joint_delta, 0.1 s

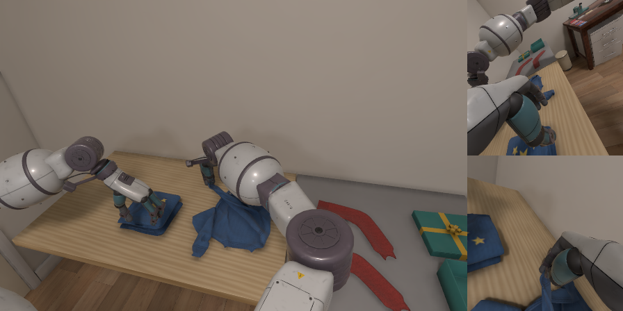R joints 133 15 -96 72 -93 51 -162, 913 148 86, 0 1 -100, 73 68 0, 0, tips 15 62 148, 29 63 153, 4 69 156. L joints 110 67 -58 118 105 -73 -22, 629 226 138, 0 0 -100, -32 95 0, 60, tips 22 -18 153, 30 -98 154, 6 -98 155. Torso joints 268. Camera 226 -302 752, 75 37 -56, 42 -91 -4

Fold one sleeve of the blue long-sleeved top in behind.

R504504499490496504512500t511524488i500480490m502486492 L500500500500500500500501t500500500i500500500m500500500
